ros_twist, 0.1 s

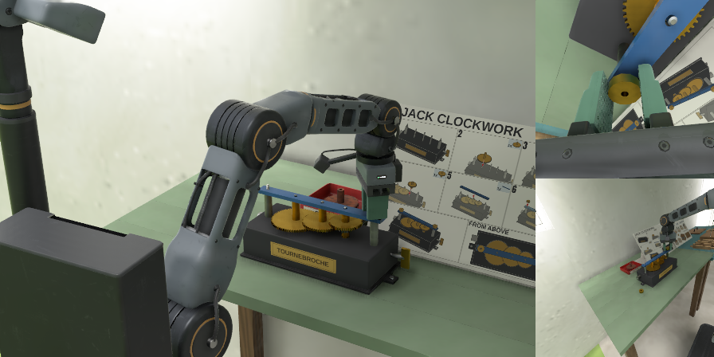R 534 -115 147, 1 0 -100, 80 60 1, 28. Base. Camera -886 -709 893, 79 46 -41, 49 -87 -3

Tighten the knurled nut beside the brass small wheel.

twist: {linear: {x: 0.000, y: 0.000, z: 0.000}, angular: {x: -0.02, y: 0.00, z: -2.07}}
gripper: {position: 0.000}
cmd_vel: {linear: {x: 0.000, y: 0.000}, angular: {z: 0.00}}
